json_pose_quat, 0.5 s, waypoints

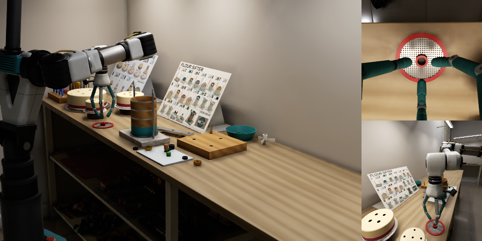R 527 74 51, 0 0 -100, 75 66 0, 36, tips 0 -24 199, 21 12 200, -21 12 200. Base. Camera -1084 -1694 674, 75 60 -26, 63 -78 0
{"arm": {"position": [0.527, 0.074, 0.051], "rotation": [0.001, -0.414, -0.910, 0.001], "gripper": 0.036, "thumb": [0.000, -0.024, 0.199], "index": [0.021, 0.012, 0.200], "middle": [-0.021, 0.012, 0.200]}, "base": [0.000, 0.000, 0.000]}

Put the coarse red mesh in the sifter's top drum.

{"arm": {"position": [0.527, 0.073, 0.013], "rotation": [-0.001, -0.414, -0.910, -0.003], "gripper": 0.035, "thumb": [0.000, -0.024, 0.200], "middle": [-0.021, 0.013, 0.200]}}
